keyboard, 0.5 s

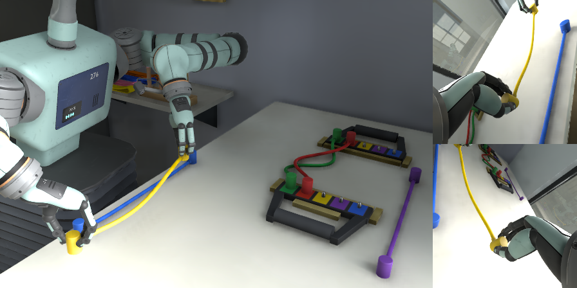R -229 426 555, 0 100 0, 100 0 8, 14, tips 13 26 104, 20 53 106, 4 52 105. L -77 426 875, 1 100 0, -42 1 91, 15, tips 13 -26 104, 20 -52 105, 5 -54 105. Base. Camera 516, 0 43 90, 100 0 0

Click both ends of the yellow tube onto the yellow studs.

R> d79 r23 w74 q3 x14 thumb -2 -4 3 index 1 3 1 middle 1 1 2 L> d75 r22 w75 q3 x15 thumb 0 -3 -2 index 0 2 -1 middle 0 2 -2
